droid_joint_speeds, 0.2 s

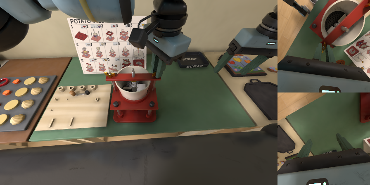R joints 139 69 -88 116 -74 105 -120, 420 -346 224, 0 -1 -100, 18 98 -1, 81. L joints 140 1 -87 88 112 -93 26, 415 -79 237, -1 0 -100, 89 46 -1, 15. Torso joints 382. Base. Head -4 56. Camera 194 -4 452, 55 -4 -83, -7 -100 0

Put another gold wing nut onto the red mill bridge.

[0.00, 0.00, 0.00, 0.00, 0.00, 0.00, 0.00, 0.26, -0.12, 0.00, 0.14, 0.00, -0.12, -0.13, -1.45, 0.62, -0.001, 0.000, 0.000, 0.00, 0.00, 0.00]
